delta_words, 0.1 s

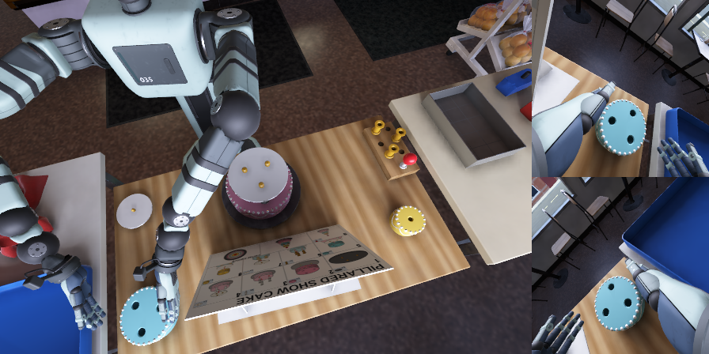R -409 645 -41, 91 33 -24, -41 62 -67, 24, tips 46 87 63, 22 120 81, 3 129 86, -15 122 82. L -325 647 -36, -84 34 -42, -54 -62 57, 25, tips 46 -87 63, 22 -121 81, 4 -128 86, -14 -121 82. Base. Camera 799, -5 91 40, 100 5 0

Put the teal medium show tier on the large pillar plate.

R right 1 down 5 away 1t500500500i500500500m500500500r500500500 L left 2 down 5 away 1 open 1t500500500i500500500m500500500r500500500 B500500500
